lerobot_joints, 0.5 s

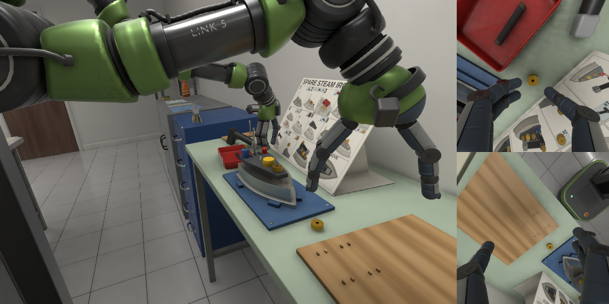R joints 11 0 102 -20 -67 -149, 508 -342 174, 0 0 -100, -76 65 0, 126, tips 0 -73 145, 12 71 147, -12 72 147. L joints -11 23 53 -33 -48 -124, 640 162 67, 0 0 -100, 87 49 0, 36, tips 0 27 145, 12 -26 146, -12 -26 147. Torso joints 820. Base. Camera 235 -558 344, 31 89 -35, 93 -35 -8
{"right_j1.pos": 11.4, "right_j2.pos": -0.3, "right_j3.pos": 101.9, "right_j4.pos": -19.8, "right_j5.pos": -66.7, "right_j6.pos": -148.8, "right_grip.pos": 100, "right_thumb_x.pos": 0.0, "right_thumb_y.pos": -72.5, "right_thumb_z.pos": 145.3, "right_index_x.pos": 11.5, "right_index_y.pos": 71.2, "right_index_z.pos": 146.9, "right_middle_x.pos": -11.5, "right_middle_y.pos": 71.6, "right_middle_z.pos": 146.5, "left_j1.pos": -10.6, "left_j2.pos": 23.1, "left_j3.pos": 52.7, "left_j4.pos": -33.4, "left_j5.pos": -48.2, "left_j6.pos": -123.8, "left_grip.pos": 29, "left_thumb_x.pos": 0.0, "left_thumb_y.pos": 27.0, "left_thumb_z.pos": 145.5, "left_index_x.pos": 11.5, "left_index_y.pos": -25.9, "left_index_z.pos": 146.4, "left_middle_x.pos": -11.5, "left_middle_y.pos": -26.4, "left_middle_z.pos": 146.5, "t1.pos": 819.8, "forward.pos": 0.0, "left.pos": 0.0, "turn_left.pos": 0.0}

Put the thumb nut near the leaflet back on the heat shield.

{"right_j1.pos": 11.4, "right_j2.pos": -0.3, "right_j3.pos": 101.9, "right_j4.pos": -19.8, "right_j5.pos": -66.7, "right_j6.pos": -148.8, "right_grip.pos": 100, "right_thumb_x.pos": 0.0, "right_thumb_y.pos": -73.0, "right_thumb_z.pos": 145.3, "right_index_x.pos": 11.5, "right_index_y.pos": 71.0, "right_index_z.pos": 147.0, "right_middle_x.pos": -11.5, "right_middle_y.pos": 71.4, "right_middle_z.pos": 146.6, "left_j1.pos": -10.8, "left_j2.pos": 23.8, "left_j3.pos": 50.2, "left_j4.pos": -35.1, "left_j5.pos": -47.1, "left_j6.pos": -121.1, "left_grip.pos": 29, "left_thumb_x.pos": 0.0, "left_thumb_y.pos": 27.5, "left_thumb_z.pos": 144.9, "left_index_x.pos": 11.5, "left_index_y.pos": -26.1, "left_index_z.pos": 146.2, "left_middle_x.pos": -11.5, "left_middle_y.pos": -26.3, "left_middle_z.pos": 146.7, "t1.pos": 819.8, "forward.pos": 0.0, "left.pos": 0.0, "turn_left.pos": 0.0}
